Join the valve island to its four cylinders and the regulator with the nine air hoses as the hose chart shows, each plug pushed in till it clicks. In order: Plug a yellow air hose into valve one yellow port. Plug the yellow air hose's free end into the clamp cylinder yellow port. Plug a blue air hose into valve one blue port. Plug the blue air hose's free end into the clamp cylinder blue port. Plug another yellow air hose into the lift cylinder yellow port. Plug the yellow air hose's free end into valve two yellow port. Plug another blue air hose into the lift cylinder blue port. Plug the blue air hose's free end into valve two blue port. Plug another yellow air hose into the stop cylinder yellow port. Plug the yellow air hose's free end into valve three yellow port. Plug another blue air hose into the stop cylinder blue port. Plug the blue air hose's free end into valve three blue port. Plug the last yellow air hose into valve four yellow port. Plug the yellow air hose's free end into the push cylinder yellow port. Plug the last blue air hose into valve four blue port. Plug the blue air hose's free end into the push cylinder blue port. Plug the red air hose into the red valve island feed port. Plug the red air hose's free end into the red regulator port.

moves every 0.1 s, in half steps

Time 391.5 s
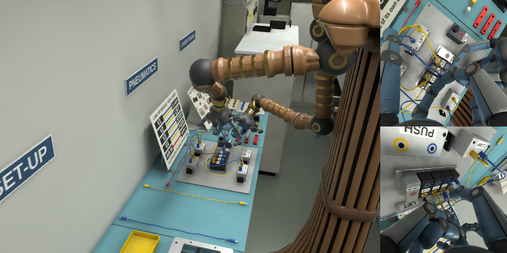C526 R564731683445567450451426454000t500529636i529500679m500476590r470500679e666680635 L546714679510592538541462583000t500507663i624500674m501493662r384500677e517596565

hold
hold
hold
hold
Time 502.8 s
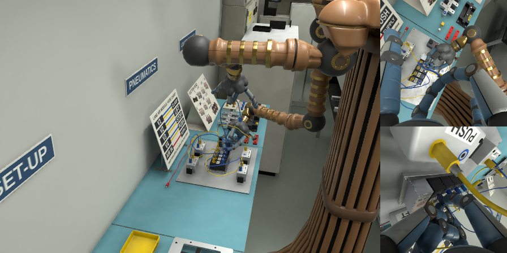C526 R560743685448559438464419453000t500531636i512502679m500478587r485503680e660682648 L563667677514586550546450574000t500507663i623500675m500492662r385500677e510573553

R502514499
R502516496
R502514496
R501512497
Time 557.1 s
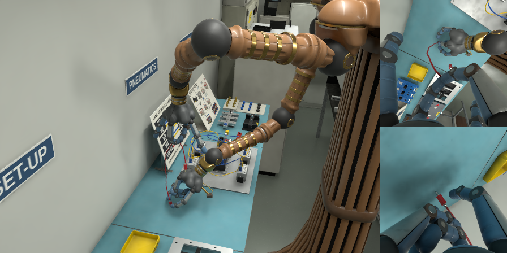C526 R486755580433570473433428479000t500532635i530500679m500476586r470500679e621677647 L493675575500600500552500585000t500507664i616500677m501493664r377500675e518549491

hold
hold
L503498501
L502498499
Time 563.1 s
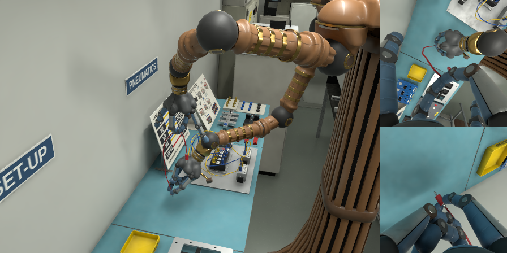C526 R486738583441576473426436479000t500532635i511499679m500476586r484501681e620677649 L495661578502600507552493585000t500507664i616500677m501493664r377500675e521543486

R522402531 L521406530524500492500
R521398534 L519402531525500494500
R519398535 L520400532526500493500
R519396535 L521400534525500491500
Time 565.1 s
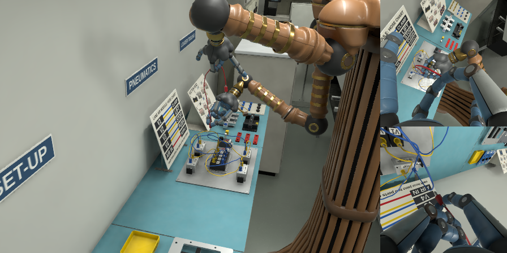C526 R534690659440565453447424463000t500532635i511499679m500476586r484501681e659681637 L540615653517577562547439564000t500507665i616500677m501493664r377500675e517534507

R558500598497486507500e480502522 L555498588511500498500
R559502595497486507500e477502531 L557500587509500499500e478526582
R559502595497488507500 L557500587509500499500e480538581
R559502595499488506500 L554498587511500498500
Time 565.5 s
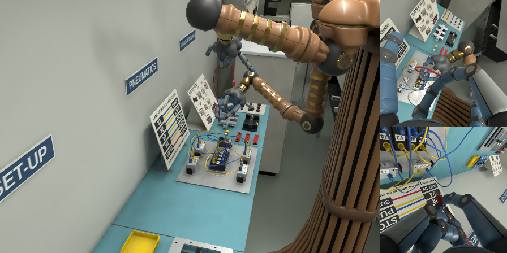C526 R547691679441560447455420460000t500532635i511499679m500476586r484501681e655682642 L552615672519573566546434559000t500507665i616500677m501493664r377500675e513537526

R559502595499486506500 L554500587511500498500
R557510592497486507500 L554510584509500499500
R550526584497488507500 L549526578
R532558555499492506500 L531558549498498501500
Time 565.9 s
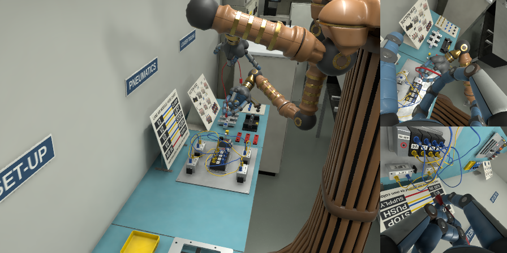C526 R558695698442556440463417458000t500532635i511499679m500476586r484501681e650682652 L563619691520570569545431557000t500507665i616500677m501493664r377500675e513540546

R513588520499494503500 L509588518490498504500
R498604497 L494602494487500506500e499542543
R492604486 L491604485486500504500e500538538
R491598485 L492598484486498504500e501538535
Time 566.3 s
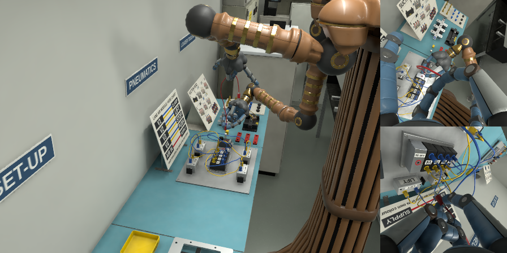C526 R558717698444555438465416458000t500532635i511499679m500476586r484501681e650682652 L561641690518577562547438563000t500507665i616500677m501493664r377500675e513549556

R493590488 L494590487486498504500e501536532
R496578490 L496576490489500505500
R496566490 L496564490490500504500
R496550490 L496548490490500504500
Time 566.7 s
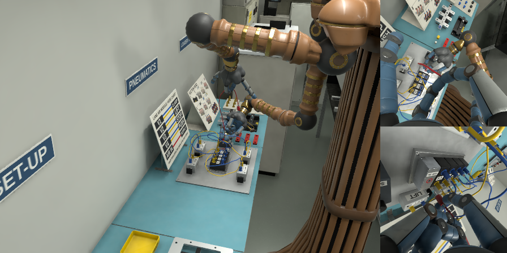C526 R556734696444555438465416458000t500532635i511499679m500476586r484501681e650681651 L560658689516582555548445568000t500507665i616500677m501493664r377500675e513556561

R497536492 L496536490
R500518496 L500518493497500502500
R501504497
hold
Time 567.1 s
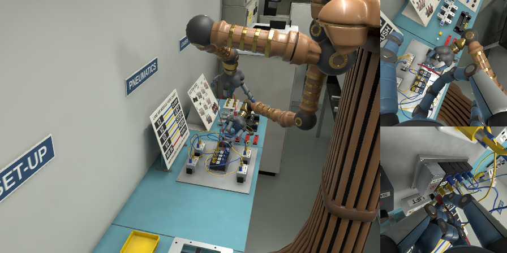C526 R556738696443555439464417458000t500532635i511499679m500476586r484501681e650681651 L559661688515583553549447569000t500507665i616500677m501493664r377500675e513558563

hold
hold
hold
L501498494
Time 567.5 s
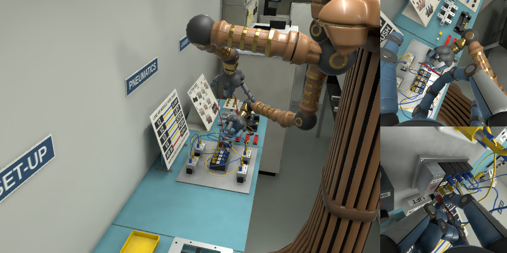C526 R556738696443556439464417458000t500532635i511499679m500475586r484501681e650681651 L560661688515583553549447569000t500507665i616500677m501493664r377500675e513558563

R501498494 L500498493
hold
hold
hold
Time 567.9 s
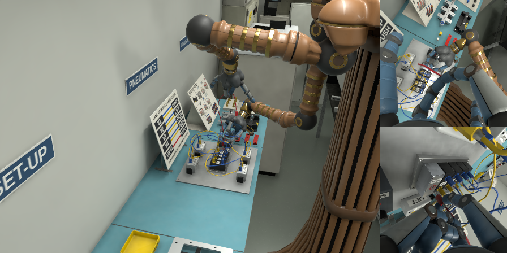C526 R556738696443556439464417458000t500532635i511499679m500476586r484501681e651682651 L559661688515583553549447569000t500507665i616500677m501493664r377500675e513558563

hold
hold
hold
hold
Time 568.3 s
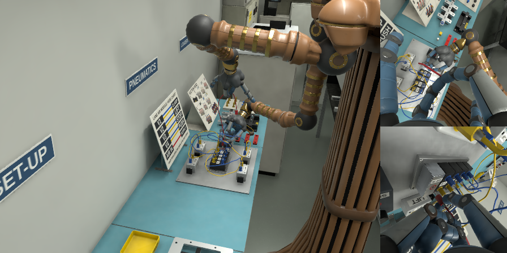C526 R556738696443556439464417458000t500532635i511499679m500475586r484501681e651682651 L559661688515583553549447569000t500507665i616500677m501493664r377500675e513558563

hold
hold
hold
hold
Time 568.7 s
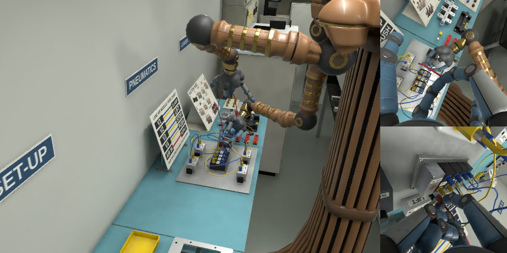C526 R556738696443556439464417458000t500532635i511499679m500476586r484501681e651682651 L559661688515583553549447569000t500507665i616500677m501493664r377500675e513558563

hold
hold
hold
hold
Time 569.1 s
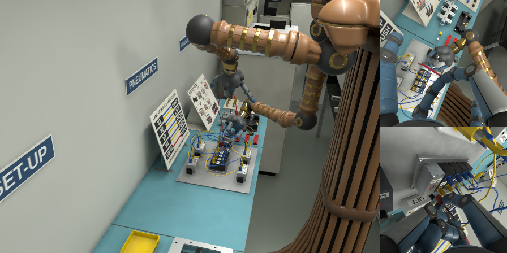C526 R556738696443556439464417458000t500532635i511499679m500476586r484501681e651682651 L559661688515583553549447569000t500507665i616500677m501493664r377500675e513558563

hold
hold
hold
hold
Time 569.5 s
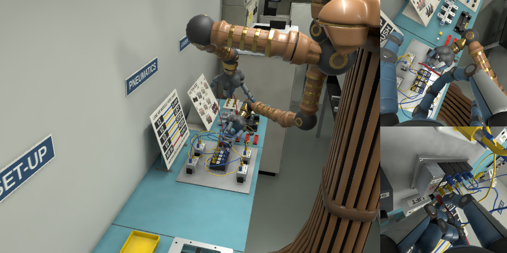C526 R556738696443556439464417458000t500532635i511499679m500476586r484501681e651682651 L559661688515583553549447569000t500507665i616500677m501493664r377500675e513558563

hold
L502500496
R502500496500500496500 L504502495
R504504495497500492500 L505504492
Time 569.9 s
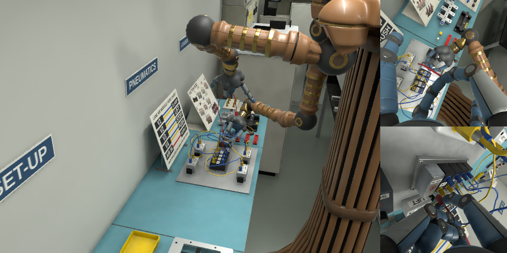C526 R556738695445557439462418458000t500532635i511499679m500476586r484501681e650682651 L560662687515583553549447570000t500507665i616500677m501493664r377500675e513558563

R502502496499500494500
L502500496
R501498497
hold
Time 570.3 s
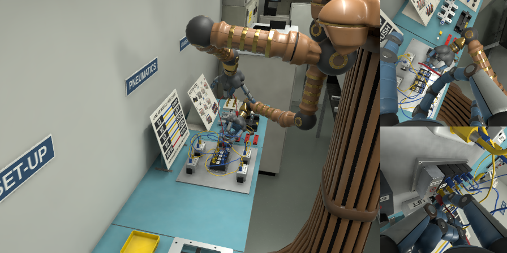C526 R556739695446557439460418459000t500532635i511499679m500476586r484501681e650681651 L560662687515583553549447570000t500507665i616500677m501493664r377500675e513559563

hold
hold
hold
hold
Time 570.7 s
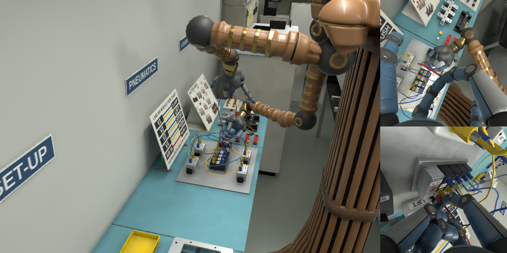C526 R556739695446557439460418459000t500532635i511499679m500476586r484501681e650681651 L560662687515583553549447569000t500507665i616500677m500493664r377500675e513559563

hold
hold
R501502497 L502502496
R502504496 L502506496
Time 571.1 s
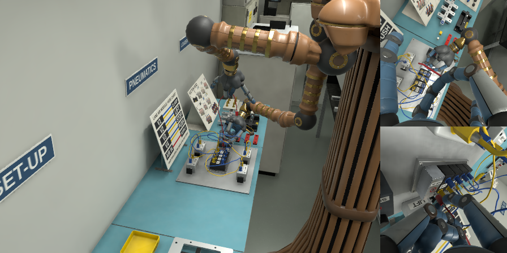C526 R556739695446557439460418458000t500532635i511499679m500475586r484501681e650681651 L560663687515583553549447569000t500507665i616500677m500493664r377500675e513559563

R502504496 L502506496
R502504499 L502504496
R502506499 L502506496
R501508497 L503508498
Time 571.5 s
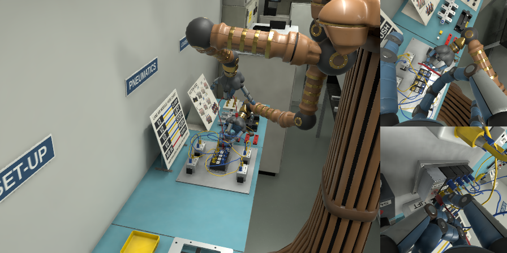C526 R556741695446557439460418459000t500532635i511499679m500476586r484501681e650681652 L560664687515583553549447569000t500507665i616500677m500493664r377500675e513560563

R501508497 L503508498
R503510498 L502508496
R503512498 L500510496
R502514499 L501508497
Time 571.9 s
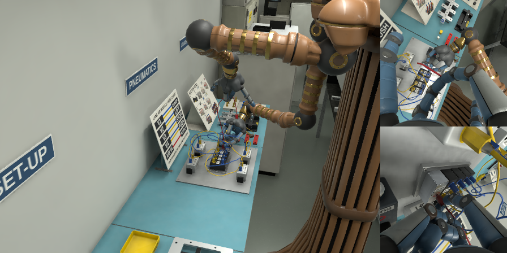C526 R556743695446557438461418459000t500532635i511501679m500475586r484504681e650681652 L560667687515583553549447569000t500507665i616500677m500493664r377500675e513562563

R502514499
R502516499 L502500496
R501516497
R502514496
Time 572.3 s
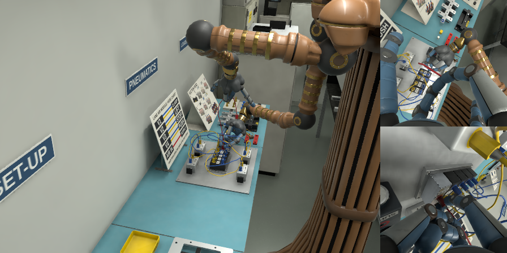C526 R556745696445557438461418459000t500532635i511504678m500476586r484506681e649681653 L560667687515583553549447569000t500507665i616500677m500493664r377500675e513563563

hold
hold
hold
hold
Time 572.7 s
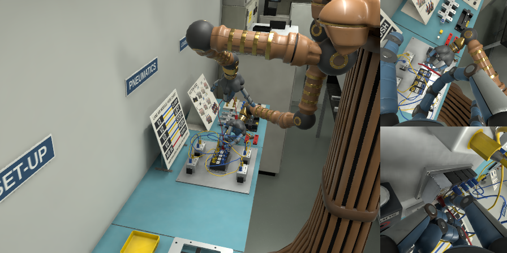C526 R556745696445557438461418459000t500532635i511505678m500475586r484507680e649681653 L560667687515583553549447569000t500507665i616500677m500493664r377500675e513563563

hold
hold
hold
hold
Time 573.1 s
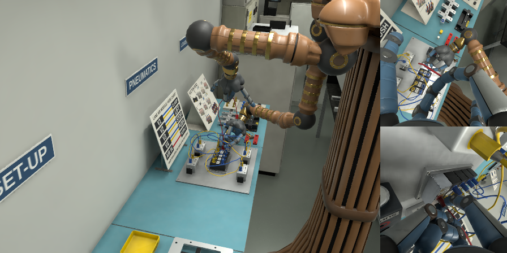C526 R556745696445557438461418459000t500532635i511505678m500476586r484507680e649681653 L560667687515583553549447569000t500507665i616500677m500493664r377500675e513563563

Ri508500501r492500501
hold
Ri508500501r492500501
R501498497i508499500r492499500
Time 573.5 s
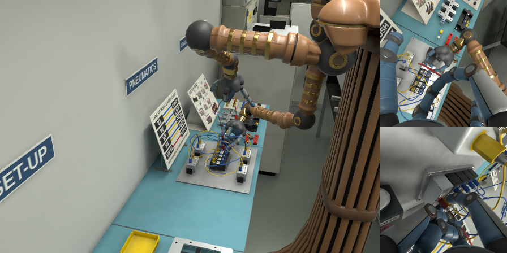C526 R556746696446557439460418459000t500532635i519505679m500476586r477507681e649681653 L559667687515583553549447570000t500507665i616500677m500493664r377500675e513563563

Ri508497500r492496500
Ri508497500r494495499
Ri508497500r497496498
Rr499497498
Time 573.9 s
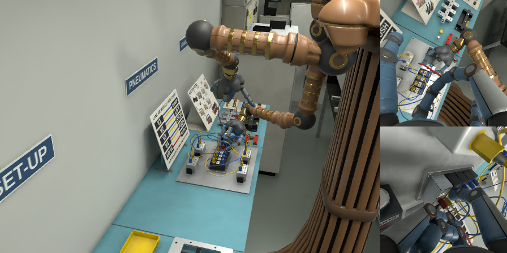C526 R556746695446557439460418458000t500532635i528501678m500476586r471502679e649681653 L560667687515583553549447569000t500507665i616500677m500493664r377500675e513562563

hold
Rm500501515
hold
hold
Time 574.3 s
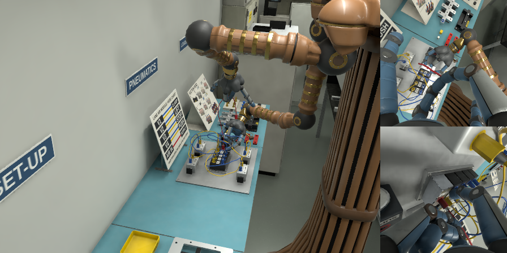C526 R556746696446557439460418459000t500532635i530500679m500475586r470500679e649681653 L560667687515583553549447569000t500507665i616500677m500493664r377500675e513562563

hold
hold
hold
hold
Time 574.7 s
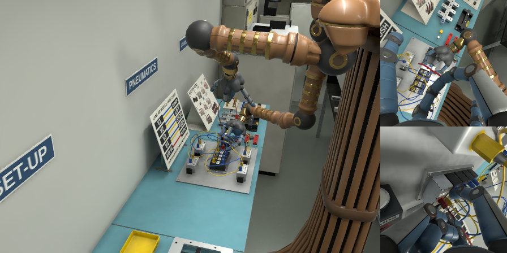C526 R556746695446557439460418459000t500532635i530500679m500475585r470500679e649681653 L560667687515583553549447569000t500507665i616500677m500493664r377500675e513562563

hold
hold
hold
hold
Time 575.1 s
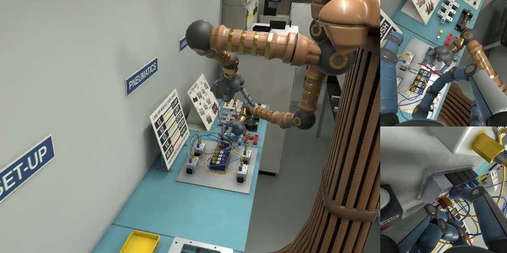C526 R556746695446557439460418459000t500532635i530500679m500475586r470500679e649681653 L560667687515583553549447569000t500507665i616500677m500493664r377500675e513562563

hold
hold
hold
hold
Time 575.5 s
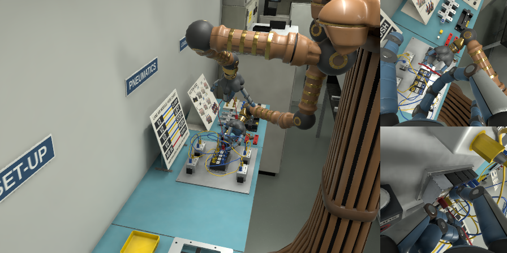C526 R556746695446557439460418459000t500532635i530500679m500475586r470500679e649681653 L560667687515583553549447569000t500507665i616500677m500493664r377500675e513562563

hold
hold
hold
Re504500510
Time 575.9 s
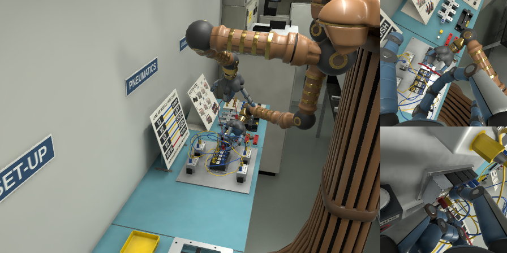C526 R556746696446557439460418459000t500532635i530500679m500475586r470500679e649681653 L560667687515583553549447569000t500507665i616500677m500493664r377500675e513562563

hold
hold
hold
hold
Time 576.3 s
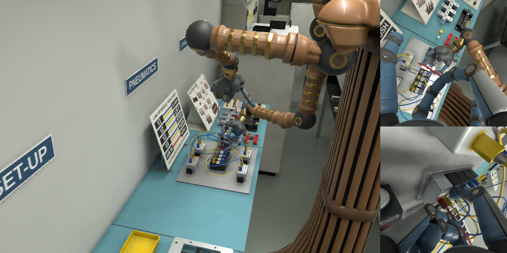C526 R556746695446557439460418459000t500532635i530500679m500475586r470500679e650681653 L560667687515583553549447569000t500507665i616500677m500493664r377500675e513562563

hold
hold
Re503500508
hold
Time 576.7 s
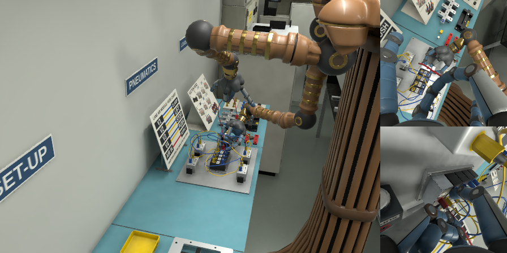C526 R556746695446557439460418459000t500532635i530500679m500475586r470500679e651681654 L560667687515583553549447569000t500507665i616500677m500493664r377500675e513562563

hold
R502498499
Re500500507
hold
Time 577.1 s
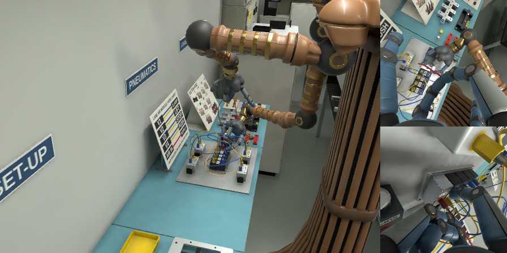C526 R556746696446557439460418459000t500532635i530500679m500475586r470500679e652681654 L560667687515583553549447569000t500507665i616500677m500493664r377500675e513562563

hold
hold
Re503500508
hold
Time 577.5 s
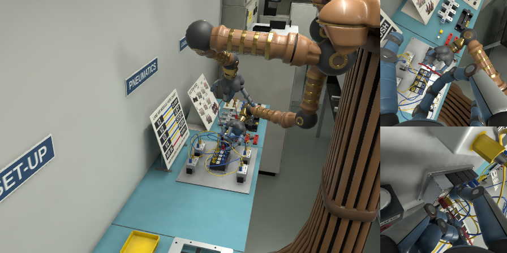C526 R556746696446557439460418458000t500532635i530500679m500475586r470500679e653681655 L560667687515583553549447569000t500507665i616500677m500493664r377500675e513562563

hold
Re501500506
hold
Re503498508
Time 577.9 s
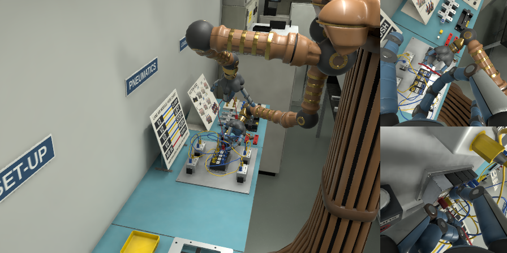C526 R556746695446557439460418459000t500532635i530500679m500475586r470500679e654681656 L560667687515583553549447569000t500507665i616500677m500493664r377500675e513563563

hold
R501498497500500500500e500500507
Re503500508
hold
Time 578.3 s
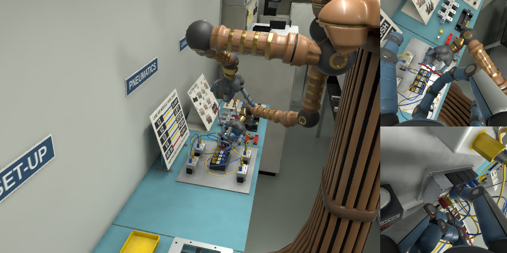C526 R556746696446557438460418459000t500532635i530500679m500475585r470500679e656681658 L560667687515583553549447569000t500507665i616500677m500493664r377500675e513563563

Re505498508
R502498496e510498513
Re511498514
Re511498514
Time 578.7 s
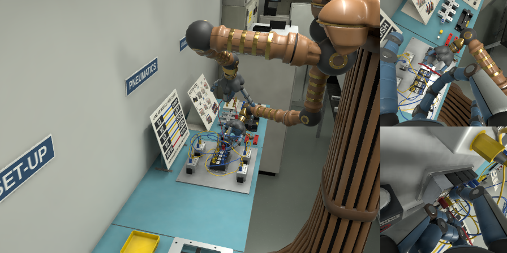C526 R556746696446558438460418459000t500532635i530500679m500475586r470500679e659681661 L560667687515583553549447569000t500507665i616500677m500493664r377500675e513562563

Re513496518
Re515496521
Re519496523
Re520494525
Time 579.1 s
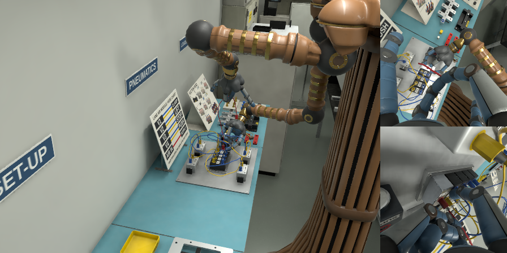C526 R556746696446558438460418458000t500532635i530500679m500475586r470500679e664680665 L560667687515583553549447569000t500507665i616500677m501493664r377500675e513563563

Re520492528
Re522490531
Re521490534
Re521488534
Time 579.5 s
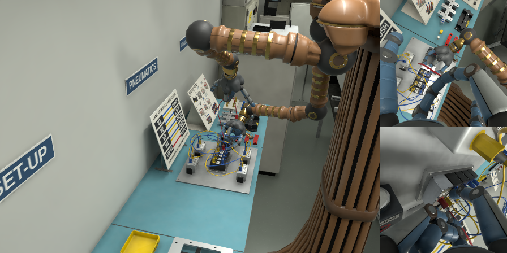C526 R556746695446558438460418458000t500532634i530500679m500475586r470500679e670677672 L560667687515583553549447569000t500507665i616500677m501493664r377500675e513562563

Re520488537
Re520486537
Re519486538
Re517484539
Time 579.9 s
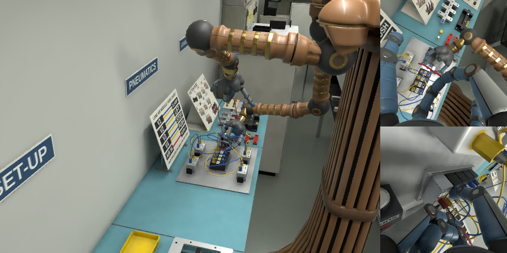C526 R556746695446558438460418458000t500532635i530500679m500475586r470500679e675674680 L560667687515583553549447569000t500507665i616500677m501493664r377500675e513562563

Re515484540
Re513482539
Re511482540
R509488506e514482534
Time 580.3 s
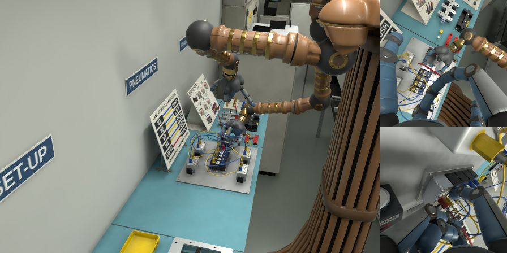C526 R556746696446558438460418459000t500532634i530500679m500475586r470500679e679670689 L560667687515583553549447569000t500507665i616500677m501493664r377500675e513562563

R519474516e518486522
R522454520e523486514
R519436516e526486515
R514424510e524484516
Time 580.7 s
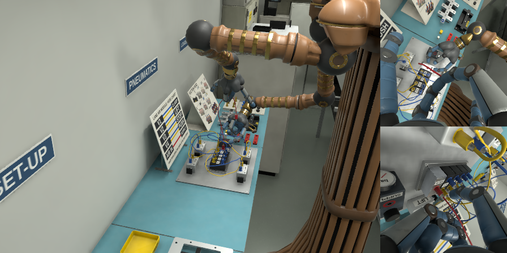C526 R560735700446558439460418458000t500532635i530500679m500475586r470500679e685667692 L560667687515583553549447569000t500507665i616500677m501493664r377500675e513562563

R510418505e522484517
R508414505e521484518 L500500500
R508414505 L500500504500498500500
R510414505 L501502513e507500522
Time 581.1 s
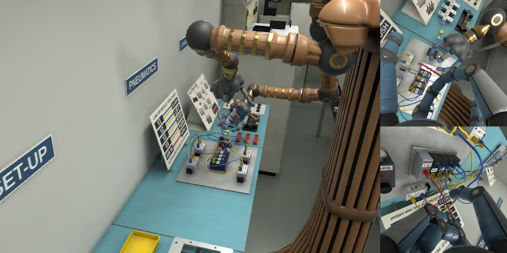C526 R562717701446558439460419458000t500532635i530500679m500475586r470500679e692663696 L559667688515583553548447570000t500507665i616500677m501493664r377500675e513563564

R509414504 L501502521499498498500
R511416510 L499504529499496498500
R513418518 L497504537497496499500
R519432535500498500500 L496506543497496499500
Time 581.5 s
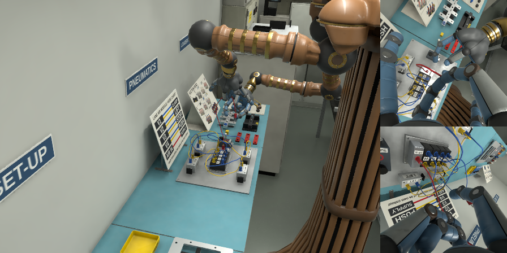C526 R564699705446558439460419458000t500532635i530500679m500475586r470500679e695659699 L559669696514584552546448572000t500507665i616500677m501493664r377500675e515564570

R529454555 L496506547496494498500
R535470568503498501500e508474540 L495506548496494498500
R535478572 L496506550499494498500
R535480572503498501500 L497506549499494498500
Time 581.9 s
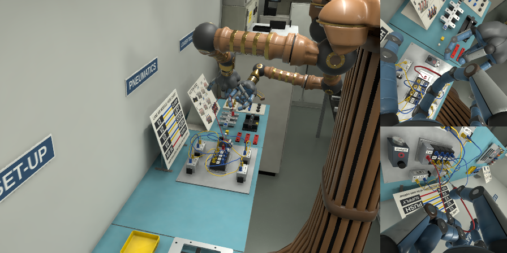C526 R572693720447559440460420456000t500532635i530500679m500475585r470500679e698653707 L557671707514585550542449575000t500507665i616500677m501493664r377500675e519567579

R535480572 L496506547497494499500
R531480565503498498500 L493504546497494499500
R523480556 L496506543499494498500
R506486529503500501500 L497506537499496498500
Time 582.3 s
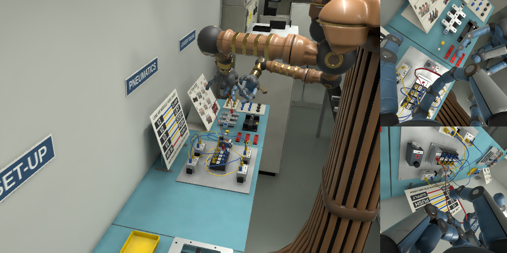C526 R577689735448561440460421454000t500532635i530500679m500475586r470500679e699648714 L556673718514586548538450578000t500507665i616500677m501493664r377500675e523572588

R489494493503500501500 L497502530499496498500
R485498476 L499500522
R492496484 L500500512500498500500
L500500504
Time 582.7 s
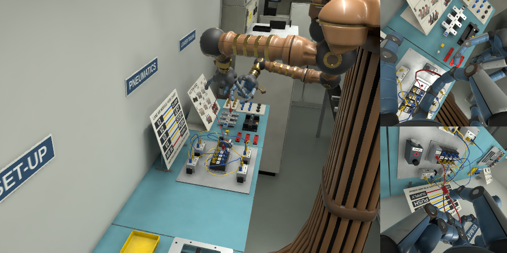C526 R575689732448562441460421453000t500532635i530500679m500475585r470500679e698648714 L556673723514587548536451579000t500507665i616500677m501493664r377500675e526574593

R502498496
hold
hold
L502496496
